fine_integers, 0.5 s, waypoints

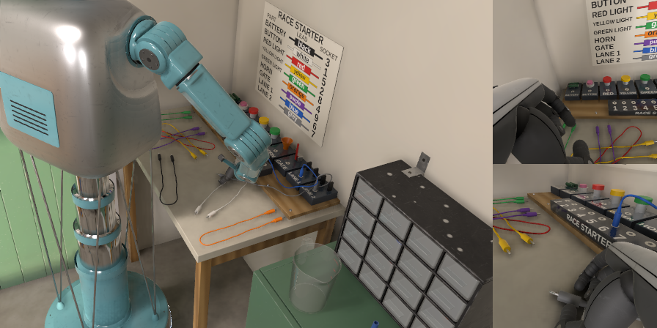R 358 -251 -1, -6 59 -81, 99 10 0, 12, tips 18 28 106, 17 66 108, 6 43 74. L 382 113 297, -4 -50 -86, -100 8 -1, 12, tips 17 -28 107, 17 -66 108, 6 -44 74. Base. Camera -804 -879 994, 74 35 -58, 48 -87 9
35816,-25116,-145,-17480,-19403,-5704,1211,1784,2752,10623,1746,6598,10764,631,4329,7428,38231,11285,29726,18351,-19980,5014,1176,1725,-2800,10667,1739,-6584,10755,645,-4368,7403,0,0,0

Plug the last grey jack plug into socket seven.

35778,-25147,-612,-17501,-19413,-5689,823,1706,3095,10658,1771,6249,10769,630,4350,7394,38221,11270,29737,18350,-19978,5015,1330,1728,-2792,10669,1694,-6638,10807,639,-4427,7438,-15,47,1
